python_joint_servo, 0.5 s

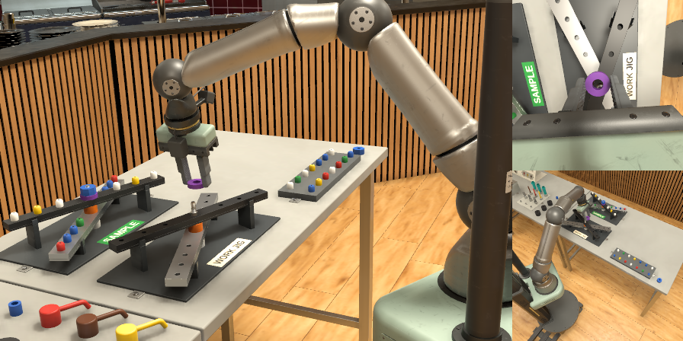R joints -22 33 24 82 -28 74 -66, 520 305 945, 12 -21 -97, -88 -47 0, 36. Torso joints 408. Base. Camera -646 965 1422, 78 -54 -33, -58 -81 -4
arm.servo_j([-0.383, 0.573, 0.419, 1.423, -0.483, 1.286, -1.146])
arm.gripper.move(0.036)
torso.move(0.408)
base.move(0.000, 0.000, 0.000)

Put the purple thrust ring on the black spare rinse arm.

arm.servo_j([-0.422, 0.598, 0.420, 1.436, -0.492, 1.263, -1.093])
arm.gripper.move(0.026)
